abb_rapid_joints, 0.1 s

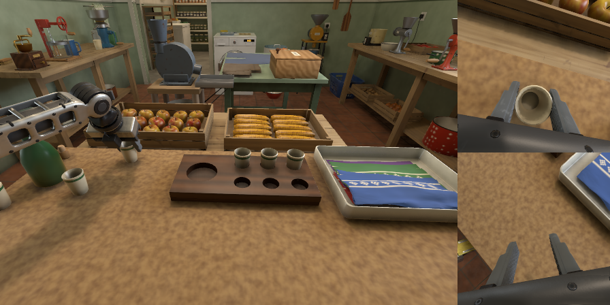R joints 93 79 -73 117 113 -86 -31, 376 -265 933, 12 40 -91, 95 -30 0, 46. L joints 77 62 -75 78 67 -67 33, 587 451 824, 48 14 -87, 27 -96 0, 42. Torso joints 273. Base. Head 15 33. Camera 126 23 1166, 81 22 -54, 26 -97 0
T_ROB_R: MoveAbsJ [92.8,78.5,-73.4,117.0,112.8,-85.8,-31.1], vmax, fine, tool0;
T_ROB_R: g_MoveTo 46.0;
T_ROB_L: MoveAbsJ [77.2,62.0,-75.1,77.7,67.3,-66.7,33.2], vmax, fine, tool0;
T_ROB_L: g_MoveTo 42.3;
Set_torso [272.6];
Set_base [0.0,0.0,0.0];
Set_head [15.1,33.0];

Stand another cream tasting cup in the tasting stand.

T_ROB_L: MoveAbsJ [79.0,62.0,-74.1,77.9,67.8,-69.4,32.6], vmax, fine, tool0;
T_ROB_L: g_MoveTo 38.4;
Set_base [-0.1,0.0,0.0];
